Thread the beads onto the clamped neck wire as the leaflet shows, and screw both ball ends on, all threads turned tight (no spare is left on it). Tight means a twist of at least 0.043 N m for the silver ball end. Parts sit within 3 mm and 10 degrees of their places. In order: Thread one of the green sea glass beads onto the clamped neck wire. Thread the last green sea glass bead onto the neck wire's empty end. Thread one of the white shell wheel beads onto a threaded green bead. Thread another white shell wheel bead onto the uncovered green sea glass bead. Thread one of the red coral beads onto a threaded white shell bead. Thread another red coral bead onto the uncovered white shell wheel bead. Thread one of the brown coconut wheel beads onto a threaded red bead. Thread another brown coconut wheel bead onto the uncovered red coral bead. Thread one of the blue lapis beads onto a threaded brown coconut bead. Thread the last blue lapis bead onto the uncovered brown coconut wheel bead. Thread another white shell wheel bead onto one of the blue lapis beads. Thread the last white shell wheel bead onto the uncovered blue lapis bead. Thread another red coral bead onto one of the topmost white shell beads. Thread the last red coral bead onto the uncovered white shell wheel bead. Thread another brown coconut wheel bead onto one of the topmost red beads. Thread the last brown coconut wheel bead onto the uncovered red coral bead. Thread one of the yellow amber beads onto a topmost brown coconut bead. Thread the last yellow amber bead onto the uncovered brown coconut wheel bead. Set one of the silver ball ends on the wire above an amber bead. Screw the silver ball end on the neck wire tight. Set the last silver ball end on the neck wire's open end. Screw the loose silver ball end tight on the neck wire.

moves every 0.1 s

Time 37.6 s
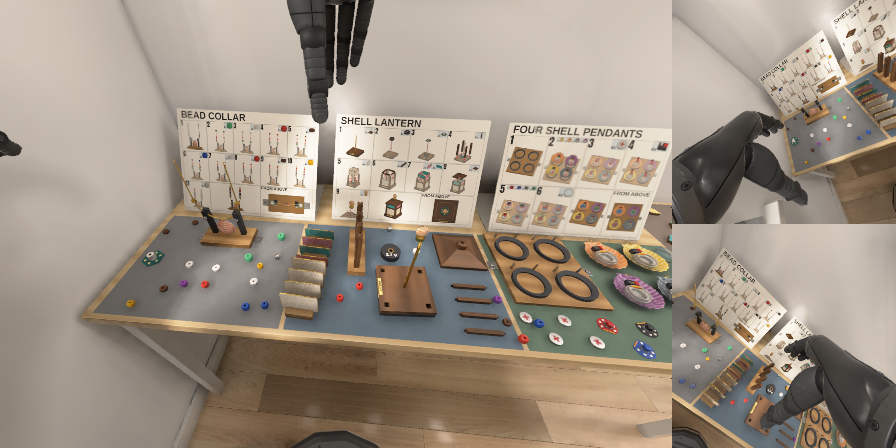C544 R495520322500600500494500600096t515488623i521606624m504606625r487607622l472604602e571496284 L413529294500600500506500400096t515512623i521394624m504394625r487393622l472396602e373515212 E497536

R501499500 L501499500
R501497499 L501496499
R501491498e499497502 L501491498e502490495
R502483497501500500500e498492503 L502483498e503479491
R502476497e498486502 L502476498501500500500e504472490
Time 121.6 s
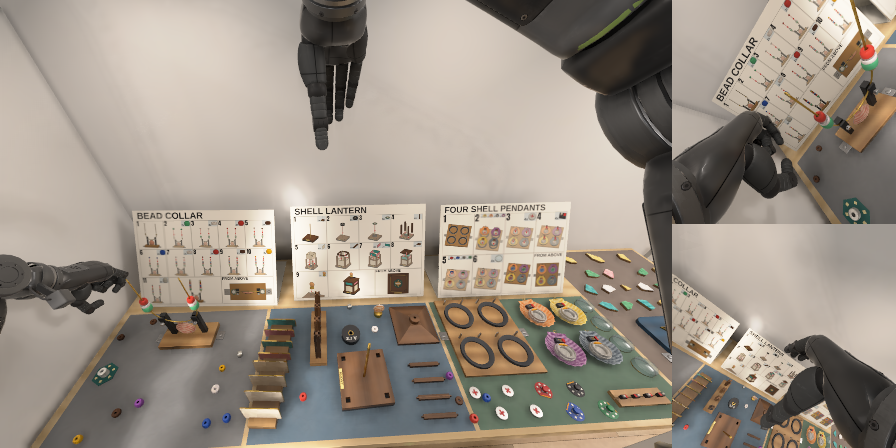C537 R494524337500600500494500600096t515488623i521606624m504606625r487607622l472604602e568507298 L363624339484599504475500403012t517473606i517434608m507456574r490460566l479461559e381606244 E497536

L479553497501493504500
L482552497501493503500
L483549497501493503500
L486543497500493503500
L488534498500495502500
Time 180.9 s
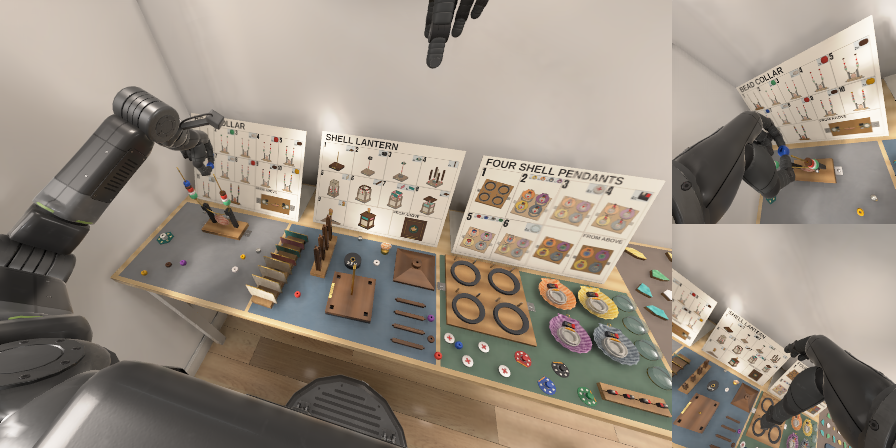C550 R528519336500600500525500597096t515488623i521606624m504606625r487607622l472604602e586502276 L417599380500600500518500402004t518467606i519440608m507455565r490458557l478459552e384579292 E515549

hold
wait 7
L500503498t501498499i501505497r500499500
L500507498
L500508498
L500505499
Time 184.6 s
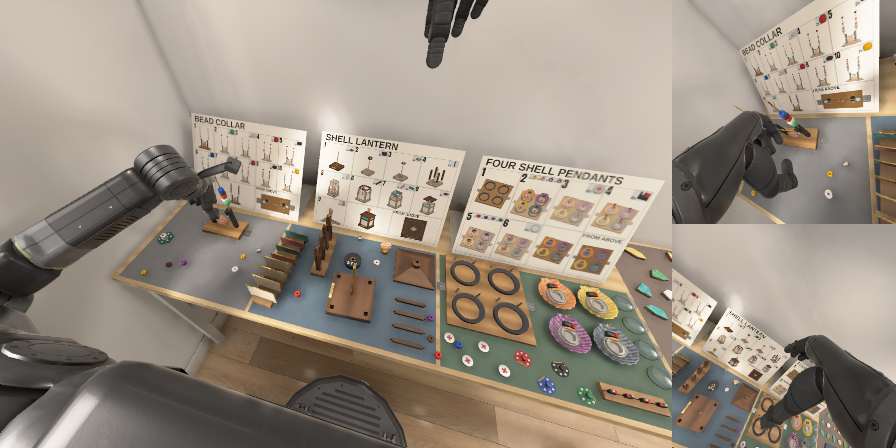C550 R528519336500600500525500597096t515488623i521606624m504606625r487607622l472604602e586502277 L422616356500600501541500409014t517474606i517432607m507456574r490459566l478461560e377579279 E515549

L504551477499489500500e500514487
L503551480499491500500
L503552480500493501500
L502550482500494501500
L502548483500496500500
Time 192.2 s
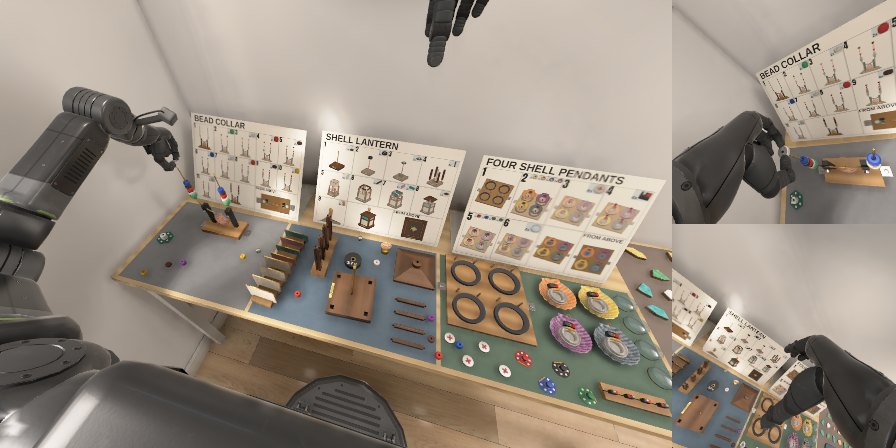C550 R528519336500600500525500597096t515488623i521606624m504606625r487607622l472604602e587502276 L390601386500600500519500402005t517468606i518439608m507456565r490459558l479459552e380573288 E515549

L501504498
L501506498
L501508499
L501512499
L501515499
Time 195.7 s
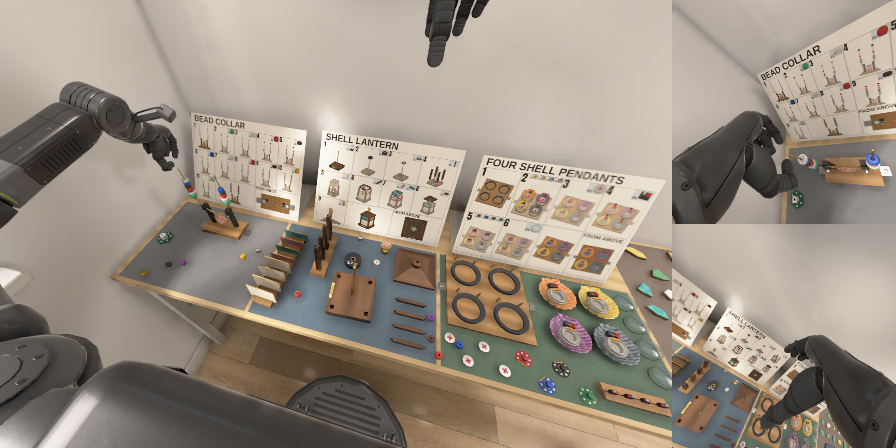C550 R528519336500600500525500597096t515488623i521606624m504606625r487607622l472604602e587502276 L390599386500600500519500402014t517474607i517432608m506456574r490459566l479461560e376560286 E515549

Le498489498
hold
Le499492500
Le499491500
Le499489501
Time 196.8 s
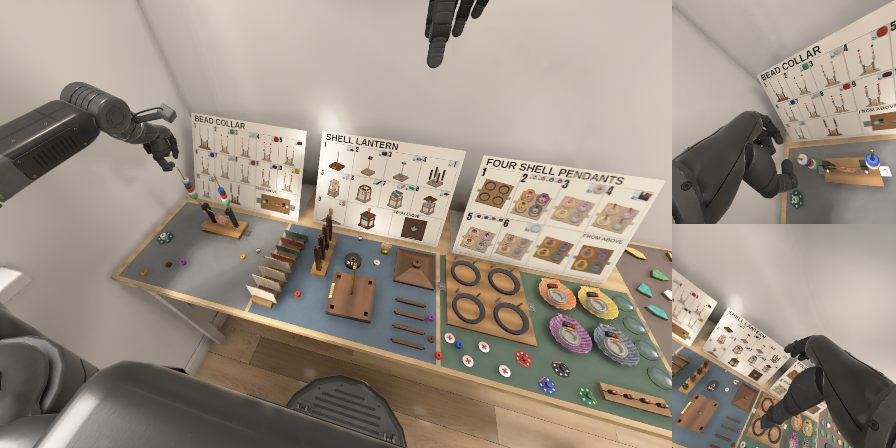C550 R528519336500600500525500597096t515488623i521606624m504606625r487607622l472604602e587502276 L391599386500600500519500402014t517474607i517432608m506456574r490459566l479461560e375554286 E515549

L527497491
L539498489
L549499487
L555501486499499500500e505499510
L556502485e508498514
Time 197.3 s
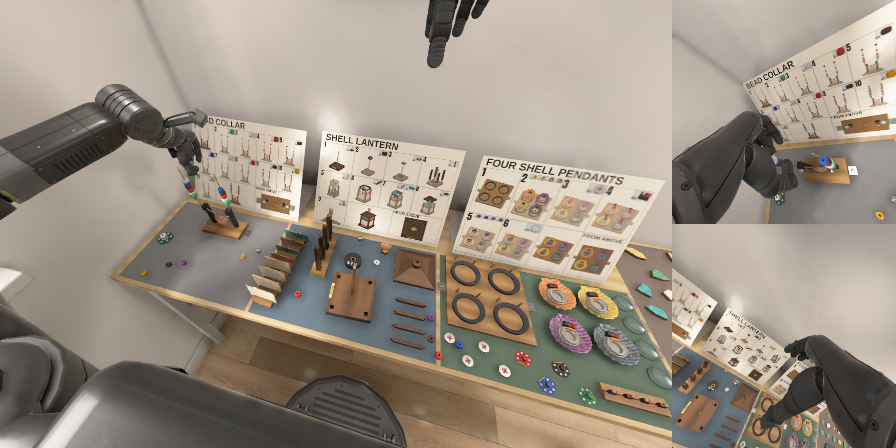C550 R528519336500600500525500597096t515488623i521606624m504606625r487607622l472604602e587502276 L411599381500600500519500402014t517474607i517432608m506456574r490459566l479461560e376554288 E515549

L557504486500499500500
L557506486500498500500
L556508486
L555509486500497500500
L555512486500497500500
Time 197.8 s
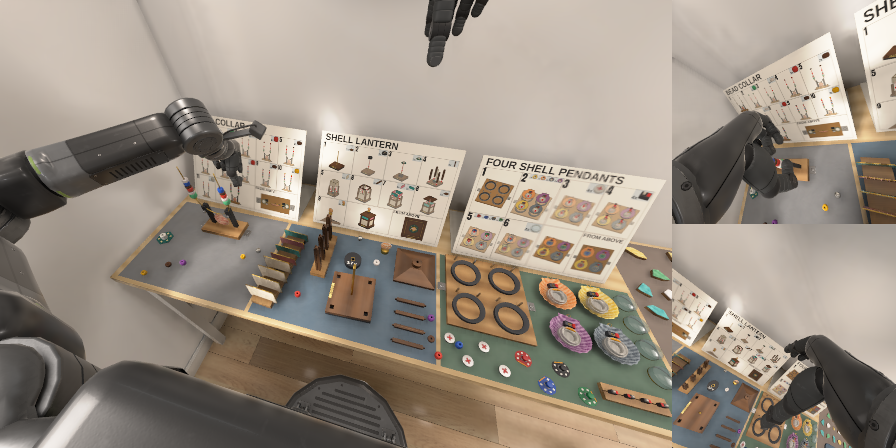C550 R528519336500600500525500597096t515488623i521606624m504606625r487607622l472604602e586502276 L439603374500600500522500402014t517474607i517432608m506456574r490459566l479461560e384555299 E515549

L555514486500497500500
L554514486500497500500e531507529
L554516486499496500500e534507529
L553518486500496500500e538510528
L551521486500496500500e540514525
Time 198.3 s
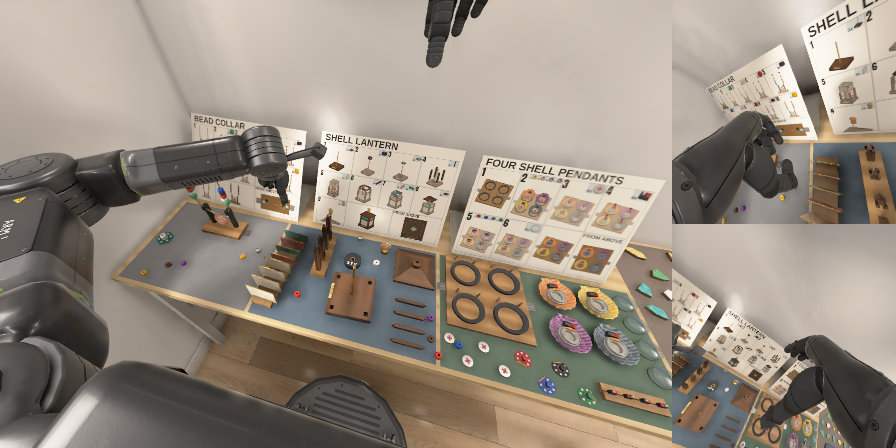C550 R528519336500600500525500597096t515488623i521606624m504606625r487607622l472604602e586502276 L464610369500600500528500404014t517474607i517432608m506456574r490459566l479461560e400560314 E515549

L551521485500496500500
L551523485500496500500
L550525485500496500500
L549527485500496500500e548517514
L548528484500496500500
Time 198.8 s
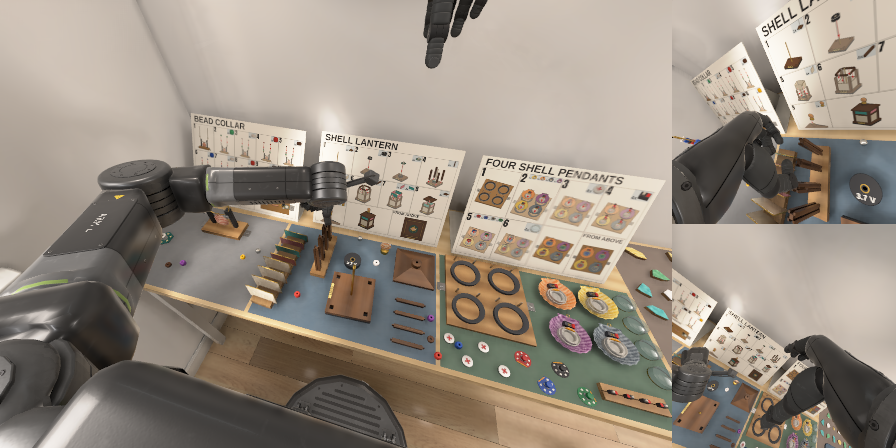C550 R528519336500600500525500597096t515488623i521606624m504606625r487607622l472604602e586502276 L492625361500600500535500406014t517474607i517432608m506456574r490459566l479461560e424570324 E515549

L545529484500496500500
L545531484500496500500
L544532484500496500500
L542533483500496500500e548521494
L539533484501496500500e545519491
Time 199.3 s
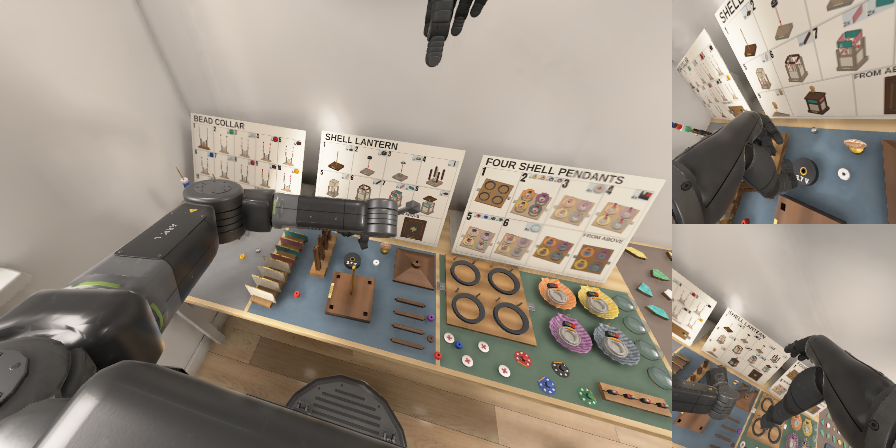C550 R528519336500600500525500597096t515488623i521606624m504606625r487607622l472604602e585502276 L515641353500600499542499409014t517474607i517432608m506456574r490459566l479461560e448581324 E515549

L535531485501496500500e540518489
L529527486
L521522489500498500500
L513516493
L508512495
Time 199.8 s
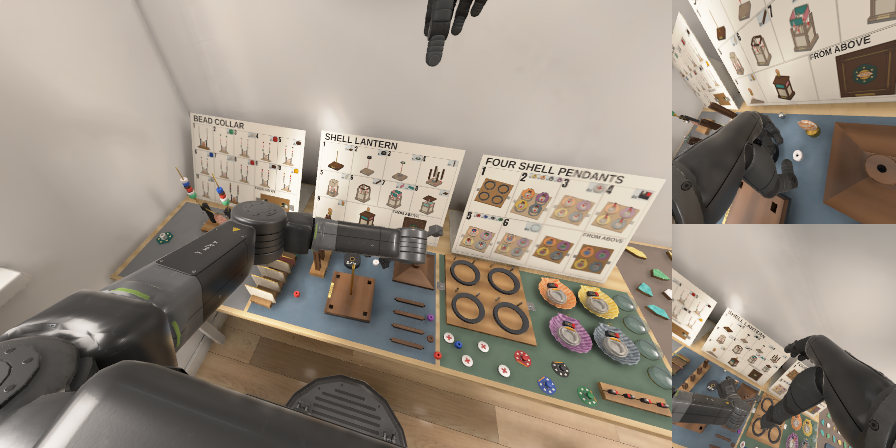C550 R528519336500600500525500597096t515488623i521606624m504606625r487607622l472604602e585502276 L528654348499600499546500411014t517474607i517432608m506456574r490459566l479461560e464588318 E515549

L502508498
L498506499
L496504500
hold
hold
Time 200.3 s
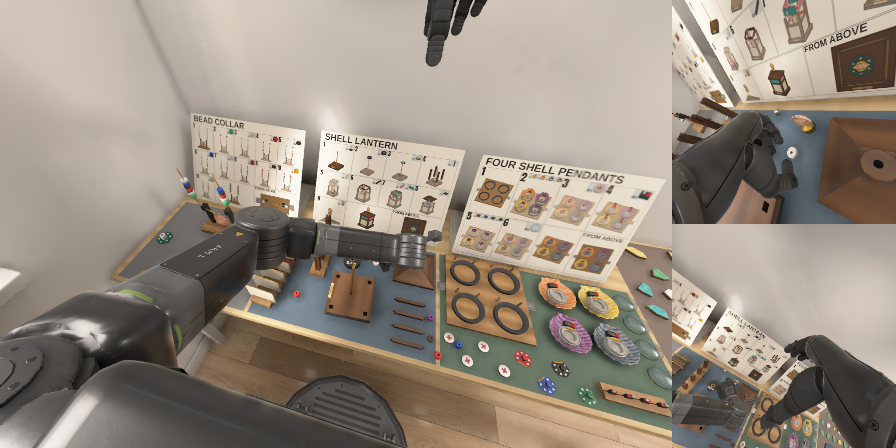C550 R528519336500600500525500597096t515488623i521606624m504606625r487607622l472604602e585502276 L529658347499600500546500411014t517474607i517432608m506456574r490459566l479461560e465590317 E515549

hold
hold
hold
L499499500
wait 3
L499504502
L499509503
L499514502
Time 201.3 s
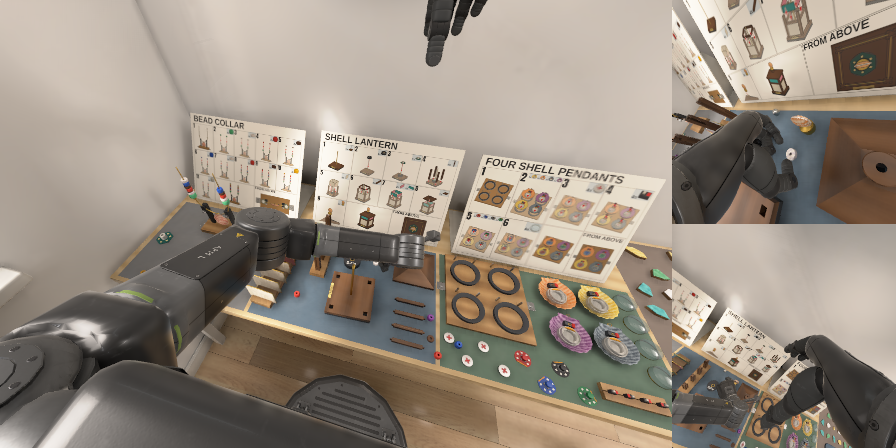C550 R528519336500600500525500597096t515488623i521606624m504606625r487607622l472604602e585502276 L528660348499600499546500411014t517474607i517432608m506456574r490459566l479461560e465591317 E515549

L499514501
L499510500
L499505499
L500501499
L500501499
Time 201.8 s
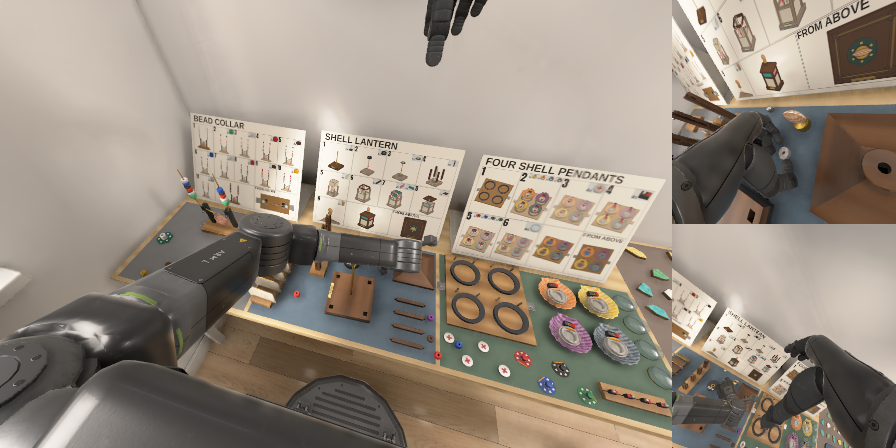C550 R528519336500600500525500597096t515488623i521606624m504606625r487607622l472604602e585502276 L528664349499600500546500411014t517474607i517432608m506456574r490459566l479461560e466593316 E515549

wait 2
Lt500497500i500503500
Lt500495500i500505500
hold
Li500505501
Li500505501
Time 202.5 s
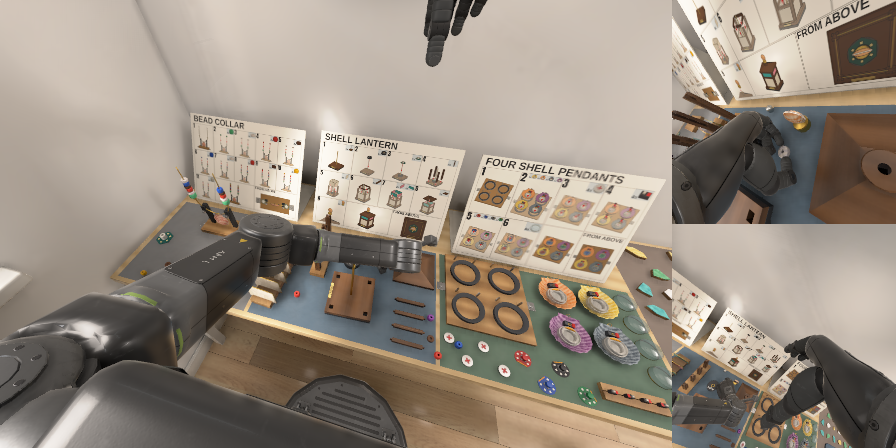C550 R528519336500600500525500597096t515488623i521606624m504606625r487607622l472604602e585502276 L528665349500600500546500411007t517469607i518437608m506457574r490459566l479461560e466593315 E515549

Lt500499500
Lt500498500i501505500
Lt500501499i500501499
Lt500499498i500503498m500500499r500500499l500500499
Lt501498498i501503498m500500497r500500497l500500497
L499500499t501497499
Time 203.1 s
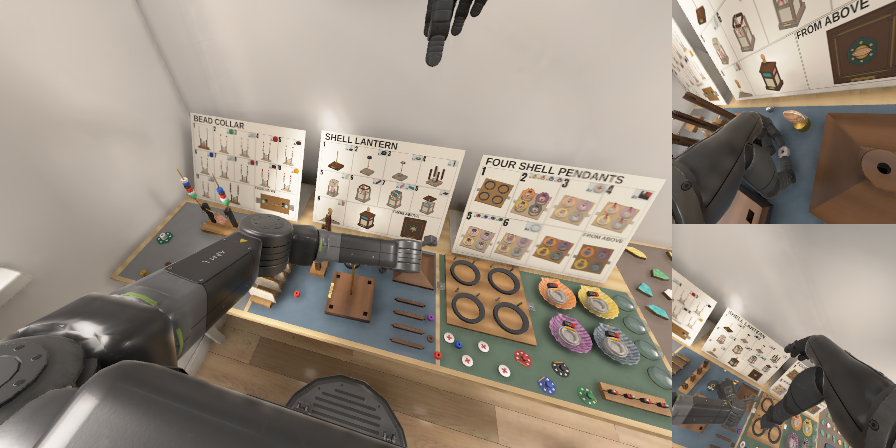C550 R528519336500600500525500597096t515488623i521606624m504606625r487607622l472604602e585502276 L528665349500600500546500411005t517469605i518439607m506457573r490459565l479461558e466593315 E515549

L499498499i500503499m500500497r500500497
L499496499i500504499m500500497r500500497l501499498
L500494500t499497499m501500497l501499498
L499492500m500500497r500500497l501499498e499494503
L497487500m500500497r500500497l500500498e496492505
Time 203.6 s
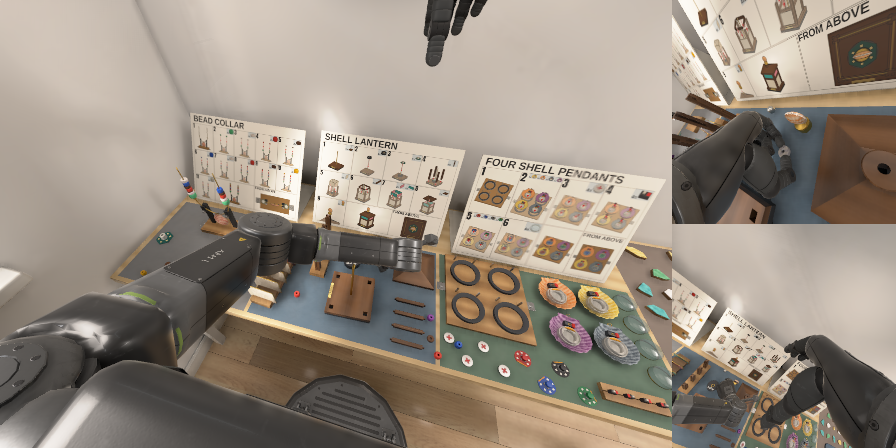C550 R528519336500600500525500597096t515488623i521606624m504606625r487607622l472604602e585502276 L528663349500600500546500411005t518468606i518439608m506456568r490459561l479460555e465592316 E515549

L493481500e490490508
L485472501500501500500i501505498m500499498r499499498l500499498e480488511
L477464503500503500500e470483514
L468459505500504500500e460479515
L462458506500504500500e455477513
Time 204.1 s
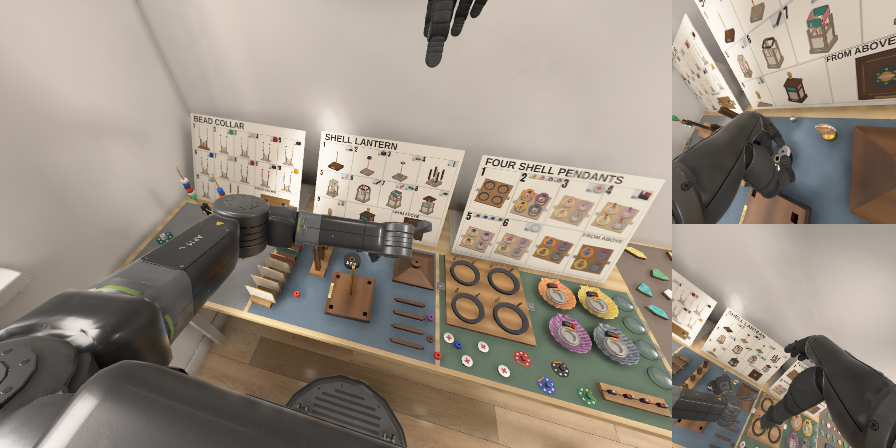C550 R528519336500600500525500597096t515488623i521606624m504606625r487607622l472604602e585502276 L519649350500600500543500410005t517468606i518439608m506455565r490459558l479459552e453585322 E515549

L459459507500505500500e452476510
L458461508500505500500e452476506
L457464509499505500500e451477502
L456466510499506500500e451477498
L454468512500506500500e451476494
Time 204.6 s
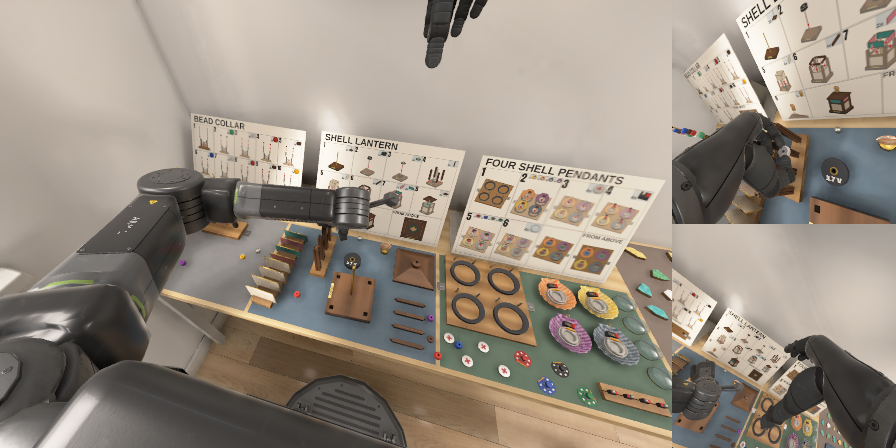C550 R528519336500600500525500597096t515488623i521606624m504606625r487607622l472604602e586502276 L498630355500600500535499406005t517468606i518439608m506455565r490459558l479459552e428573324 E515549

L453469513500506501500
L452472514500506500500
L451476514500506500500
L450478516500505500500
L449479516500504501500
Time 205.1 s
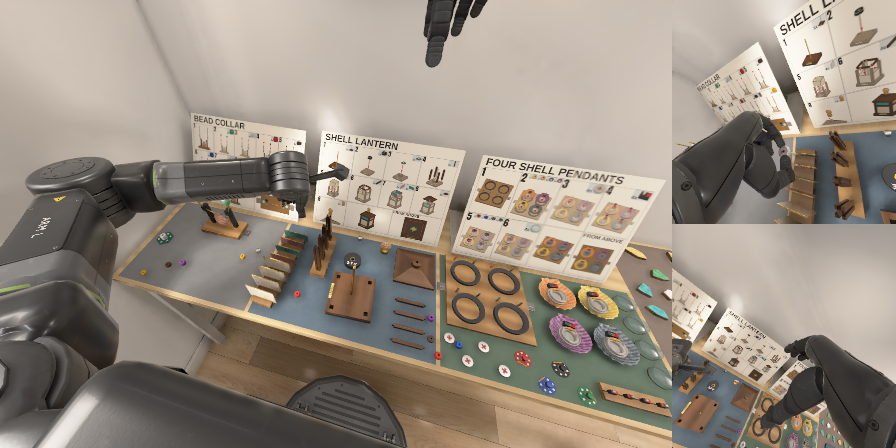C550 R528519336500600500525500597096t515488623i521606624m504606625r487607622l472604602e586502276 L473616362500600500525500403005t517468606i518439608m506455565r490459558l479459552e403563315 E515549

L449481516500504500500e461484473
L450483516500503500500e464486472
L449484516500502500500e470488473
L448484516500502500500
L447484516501502500500
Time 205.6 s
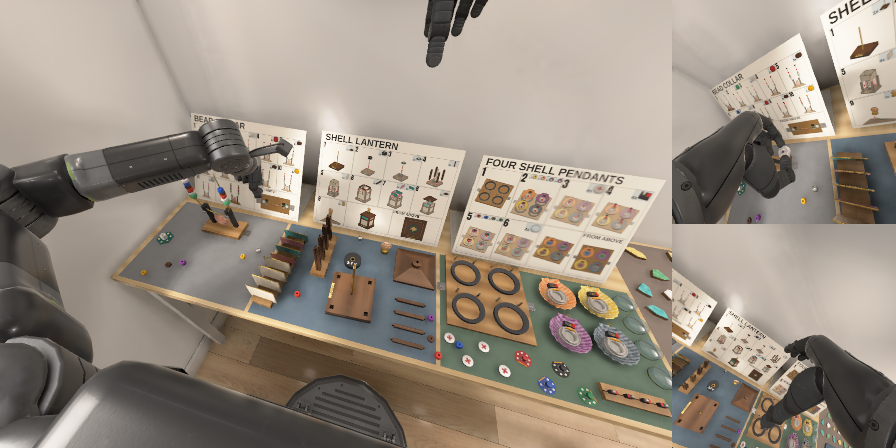C550 R528519336500600500525500597096t515488623i521606624m504606625r487607622l472604602e586502276 L446608371500600499520499402005t517468606i518439608m506455565r490459558l479459552e386556301 E515549

L449485515
L451486513
L457487512500501500500
L466489509
L473491507
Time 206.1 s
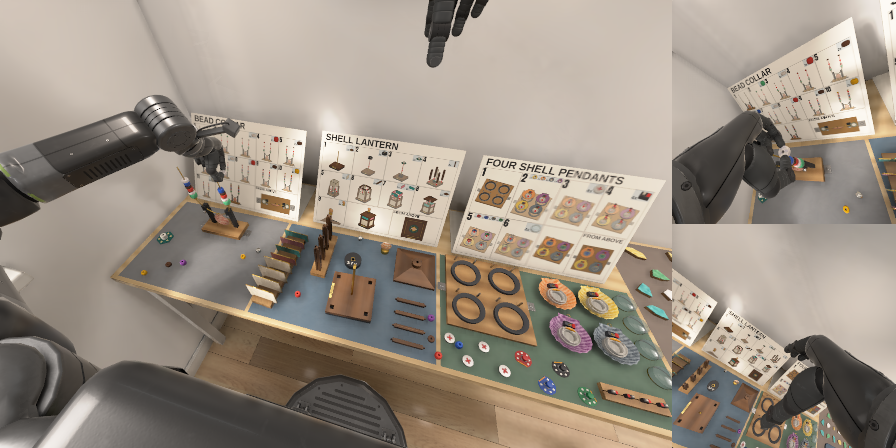C550 R528519336500600500525500597096t515488623i521606624m504606625r487607622l472604602e586502276 L422602378500600500518499402005t517468606i518439608m506455565r490459558l479459552e378554291 E515549

L482494504
L489497502
L495498500
hold
hold
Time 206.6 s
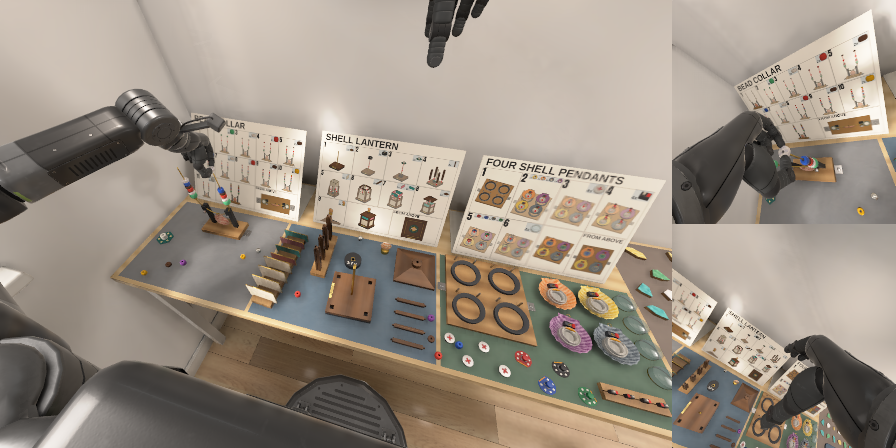C550 R528519336500600500525500597096t515488623i521606624m504606625r487607622l472604602e586502276 L417600379500600500518500402005t517468606i518439608m506455565r490459558l479459552e377554289 E515549

hold
hold
Lt501498499r500499499
L502499498
hold
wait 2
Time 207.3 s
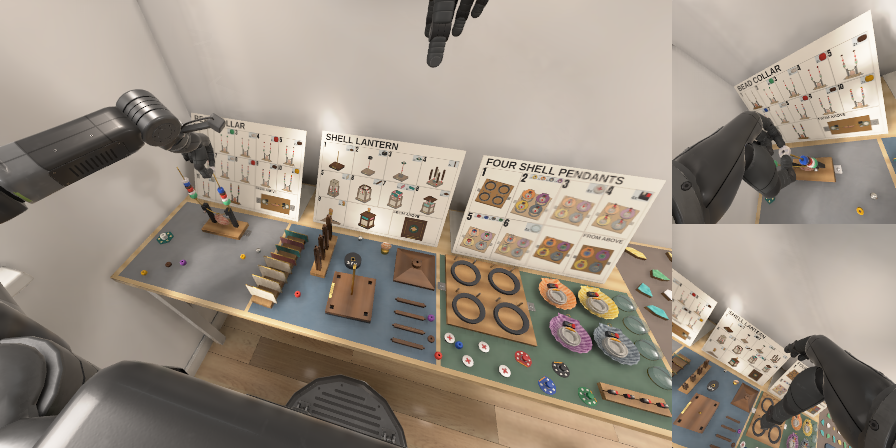C550 R528519336500600500525500597096t515488623i521606624m504606625r487607622l472604602e586502276 L417601379500600500518500402005t518468606i518440608m506455565r490458557l479459552e377554289 E515549

L501501499
L501504499
L501507499
L501508499
L501512499
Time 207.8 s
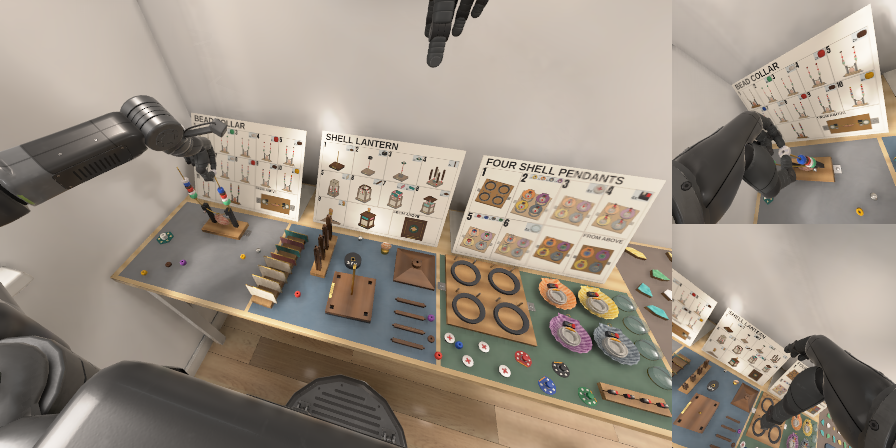C550 R528519336500600500525500597096t515488623i521606624m504606625r487607622l472604602e586502276 L417603379500600500518500402005t518468606i518440608m506455565r490458557l479459552e377554289 E515549

L501515498
L501511499
hold
hold
hold
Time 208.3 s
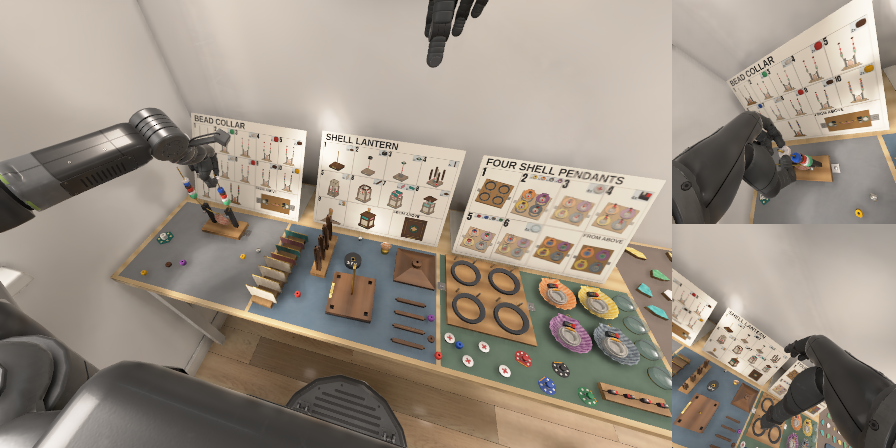C550 R528519336500600500525500597096t515488623i521606624m504606625r487607622l472604602e586502276 L417608379500600500518500402005t518468606i518440608m506455565r490458557l479459552e377555289 E515549

L501502499t499499500i500502499
L501506499t500501500i500501500
L501507499i500499500
L501504499t500502500i500498500
Lt500502500i500497500
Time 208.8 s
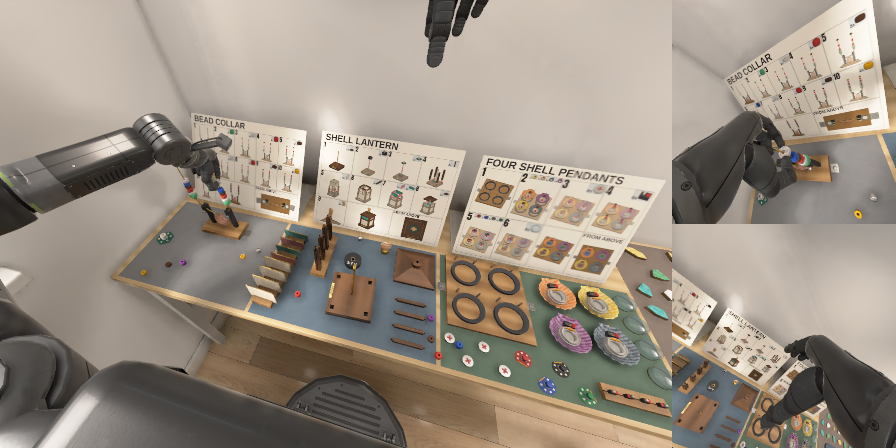C550 R528519336500600500525500597096t515488623i521606624m504606625r487607622l472604602e586502276 L417611379500600500518500402007t518469607i518438608m506455565r490458557l479459552e377556289 E515549

L501497499t500503501i500497500
L501489499t500503500i500496500m500501502r500500502l500501502
L501481498t499502500i499497500m500501505l500500503
L503476496500501501500t499501499m500500506r500502506l500500503e498492498
L508475492500503501500m500500506r500501505l500500503
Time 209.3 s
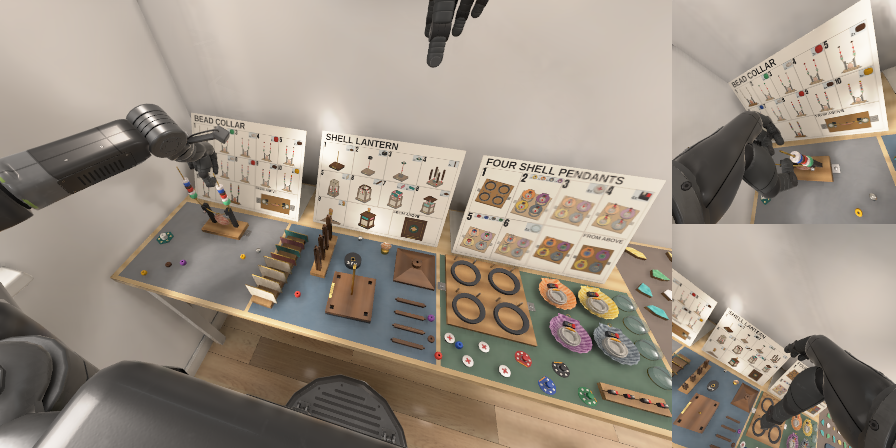C550 R528519336500600500525500597096t515488623i521606624m504606625r487607622l472604602e586502276 L417605379500600500517500401012t518473607i517434608m506456569r490458560l478459555e377555289 E515549

L518481483500507501500m500500504r500500503
L529490472500511502500m500500503r500500502
L537501465500514503500r500500502l500500502
L540510462500515503500
L540517462500515502500r500500502
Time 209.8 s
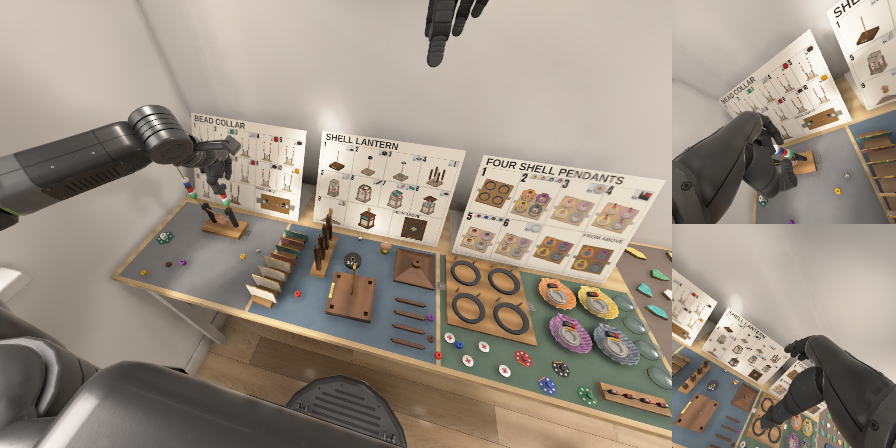C550 R528519336500600500525500597096t515488623i521606624m504606625r487607622l472604602e586502277 L432602366496600501498501400013t517473606i517433608m506456574r490459565l478459558e375554287 E515549

L539521462500516502500l501501501
L539524462500516503500
L538526463500516503500
L536529465500516503500l500501501
L535531465500516503500e508509512
